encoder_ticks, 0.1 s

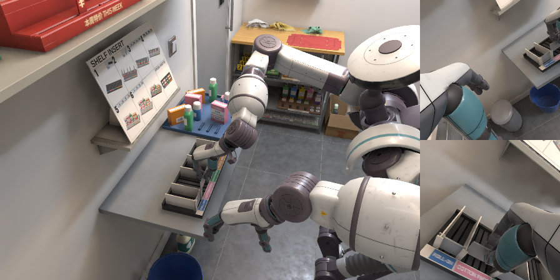R joints 133 13 -106 112 55 -82 105, 664 158 107, 7 -1 -100, 100 1 7, 0, tips 20 49 153, 28 66 155, 5 68 154. L joints 78 129 -45 135 102 -43 20, 438 506 262, 0 0 -100, -100 0 0, 119, tips 22 14 152, 30 -130 154, 6 -130 154. Torso joints 390. Base. Camera 342 1014 972, 26 -75 -61, -95 -33 0
3563,2198,840,3328,2676,1117,3244,0,20,49,153,28,66,155,5,68,154,2934,3514,1532,3585,3206,1562,2280,119,22,14,152,30,-130,154,6,-130,154,390,0,0,2048

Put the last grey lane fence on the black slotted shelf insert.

3554,2206,839,3332,2664,1126,3250,0,23,71,144,29,50,148,6,61,151,2934,3514,1531,3585,3206,1562,2279,119,22,14,152,30,-130,154,6,-130,154,390,0,0,2048
